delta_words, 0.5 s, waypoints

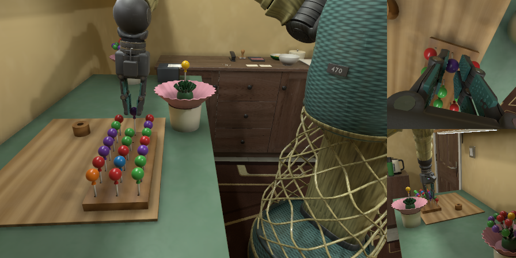R -161 262 630, -7 100 -4, 100 7 6, 20. Camera 380, 1 46 89, 100 -2 0

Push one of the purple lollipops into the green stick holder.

R right 40 up 87 away 1 tipaway 11 ccw 1 tipleft 1 close 8
